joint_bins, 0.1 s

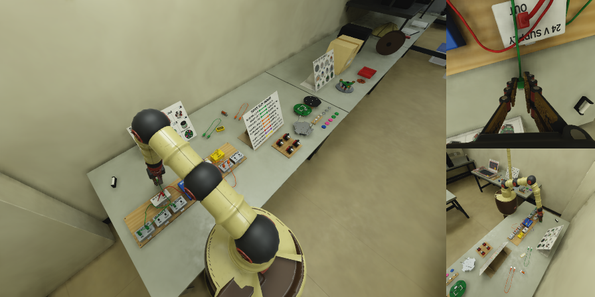R joints -5 67 -10 102 -144 -10 163, 693 91 55, 21 12 -97, 19 97 16, 15. Torso joints 353. Base. Camera 36 141 1077, 44 -42 -80, -69 -72 1

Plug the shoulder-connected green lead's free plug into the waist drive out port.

128 127 128 129 127 128 129 0 128 128 128 128
